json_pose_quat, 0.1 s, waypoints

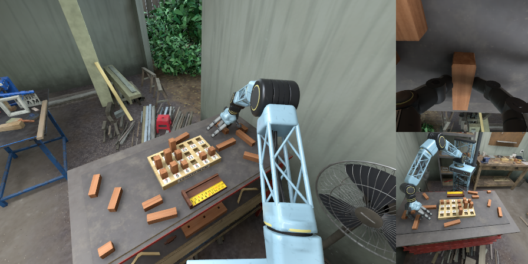R 974 3 48, 30 17 -94, -50 86 0, 25, tips 0 -25 175, 30 118 162, 0 24 177, -30 118 163. Base. Camera 25 202 823, 76 -1 -65, -2 -100 0
{"arm": {"position": [0.974, 0.003, 0.048], "rotation": [0.168, -0.256, 0.951, 0.044], "gripper": 0.025, "thumb": [0.000, -0.025, 0.175], "index": [0.030, 0.118, 0.162], "middle": [0.000, 0.024, 0.177], "ring": [-0.030, 0.118, 0.163]}, "base": [0.000, 0.000, 0.000]}

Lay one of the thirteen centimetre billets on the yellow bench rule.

{"arm": {"position": [0.974, 0.003, 0.049], "rotation": [0.168, -0.260, 0.950, 0.045], "gripper": 0.011, "thumb": [0.000, 0.003, 0.163], "index": [0.030, 0.110, 0.168], "middle": [0.000, -0.018, 0.156], "ring": [-0.030, 0.110, 0.169]}, "base": [0.001, 0.000, 0.000]}
